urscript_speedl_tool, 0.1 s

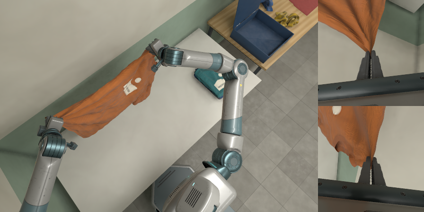R -58 892 652, -45 64 62, -52 -75 41, 5. L -500 860 251, -51 65 57, -42 38 -82, 4. Base. Camera 2425, -1 94 35, 100 1 0

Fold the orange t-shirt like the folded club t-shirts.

speedl(in_tool([-0.033, 0.022, 0.150, -0.14, -0.05, -0.05]), a=5) # right
rq_move(242) # right
speedl(in_tool([-0.026, -0.053, 0.125, 0.06, -0.11, 0.00]), a=5) # left
rq_move(254) # left
set_base([0.000, 0.000, 0.00])
